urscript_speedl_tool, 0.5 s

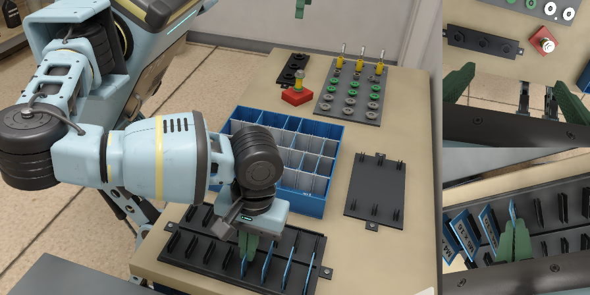R 48 582 476, -1 100 0, -94 -1 35, 1. L 229 386 1161, -1 100 0, -34 0 -94, 110. Base. Camera 631, 0 60 80, 100 0 0

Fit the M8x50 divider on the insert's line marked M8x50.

speedl(in_tool([-0.018, -0.006, -0.115, 0.00, 0.00, 0.00]), a=5) # right
rq_move(255) # right
speedl(in_tool([0.000, 0.000, 0.000, 0.00, 0.00, 0.00]), a=5) # left
rq_move(0) # left
set_base([0.000, 0.000, 0.000])
